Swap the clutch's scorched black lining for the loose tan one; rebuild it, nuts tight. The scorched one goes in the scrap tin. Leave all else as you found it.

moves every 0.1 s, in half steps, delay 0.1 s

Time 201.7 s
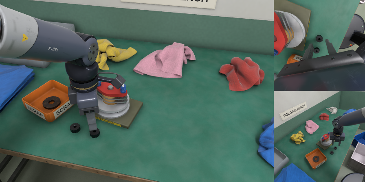C539 R466625367500600500521500402044e440512309

R500542500
R500552500
R500546500
R502530499
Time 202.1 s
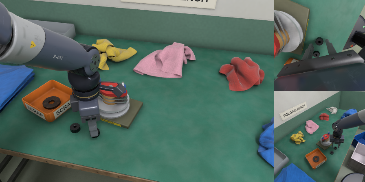C539 R466635367500600500521500402044e443515315

R502514499
hold
R499500498
R499500498500500500460
R499498498500500500460
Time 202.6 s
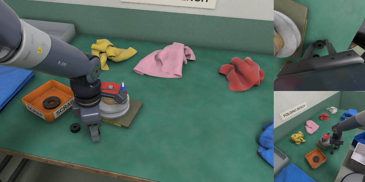C539 R467638367500600500521500402044e443516316

R502498499500500500460
R502500499500500500465
R500500500
hold
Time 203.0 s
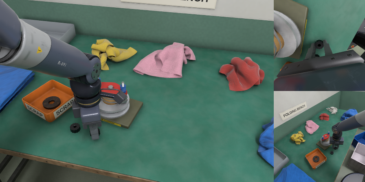C539 R467637367500600500521500402028e443516316

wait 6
R500500500
hold
hold
R500488500
R500472500500496500500
R502446499500488500500
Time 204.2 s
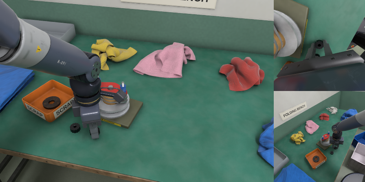C539 R467635367500600500522500403028e443515315

R502422499500482500500
R500408497500478500500
R502400499500476500500
R509402509500474500500
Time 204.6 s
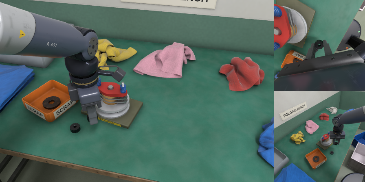C539 R467616367500600501538500407028e438510304

R520412520498472501500
R538432539498470501500
R554456555500470500500
R564480565500472500500
